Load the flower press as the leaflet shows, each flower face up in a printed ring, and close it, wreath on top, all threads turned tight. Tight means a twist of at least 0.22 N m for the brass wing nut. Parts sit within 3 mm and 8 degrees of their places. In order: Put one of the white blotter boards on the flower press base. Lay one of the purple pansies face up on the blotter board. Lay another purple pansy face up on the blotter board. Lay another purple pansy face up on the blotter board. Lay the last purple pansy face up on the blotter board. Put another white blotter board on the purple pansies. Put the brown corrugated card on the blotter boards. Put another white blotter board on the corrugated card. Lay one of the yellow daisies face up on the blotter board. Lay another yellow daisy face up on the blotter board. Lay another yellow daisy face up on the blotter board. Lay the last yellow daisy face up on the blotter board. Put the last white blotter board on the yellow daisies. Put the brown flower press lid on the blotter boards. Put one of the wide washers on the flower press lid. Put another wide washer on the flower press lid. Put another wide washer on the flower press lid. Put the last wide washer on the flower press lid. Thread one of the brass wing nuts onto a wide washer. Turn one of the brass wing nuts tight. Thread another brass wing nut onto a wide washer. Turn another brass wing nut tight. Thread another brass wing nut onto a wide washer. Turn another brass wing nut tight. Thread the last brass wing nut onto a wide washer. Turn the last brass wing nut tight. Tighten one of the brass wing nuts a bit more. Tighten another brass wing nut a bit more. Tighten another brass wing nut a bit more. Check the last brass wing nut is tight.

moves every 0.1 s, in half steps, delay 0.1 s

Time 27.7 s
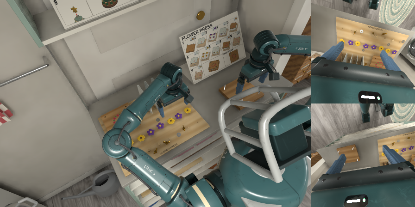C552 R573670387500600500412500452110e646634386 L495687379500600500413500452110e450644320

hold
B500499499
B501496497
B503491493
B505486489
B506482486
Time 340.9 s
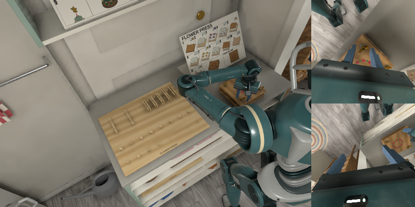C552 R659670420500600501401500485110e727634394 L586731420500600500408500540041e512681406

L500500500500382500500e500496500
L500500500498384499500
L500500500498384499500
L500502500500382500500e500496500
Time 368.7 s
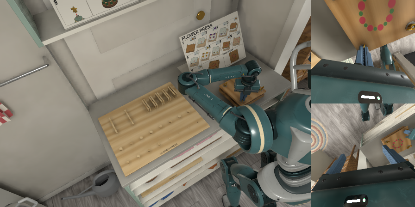C552 R659670420500600501401500485110e727634394 L586732420500600500597500477003e512677406

L500512500500540500500
L500512500500540500500
L500512500498540499500
L500512500498540499500
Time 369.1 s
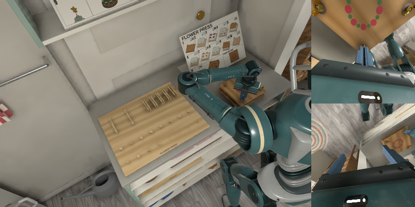C552 R659670420500600501401500485110e727634394 L586732420499600500587501450003e512676406

L500512500500540500500
L500512500500542500500
L500512500500540500500
L500512500500540500500
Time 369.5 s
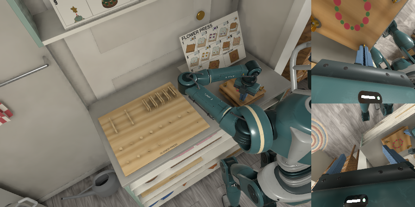C552 R659670420500600501401500485110e727634394 L586732420500600500570500428003e512677406

L500512500500542500500
L500512500500542500500
L500510500500540500504
L500510500498540499500
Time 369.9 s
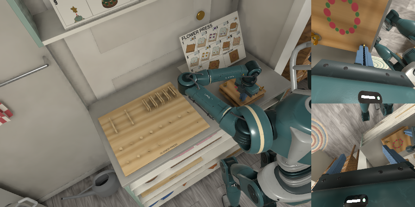C552 R659670420500600501401500485110e727634394 L586732420500600501547501412003e512677406

L500510500498542499500
L500510500500542500500e500500500
L500510500500542500500e500496500
L500510500500540500500e500500500
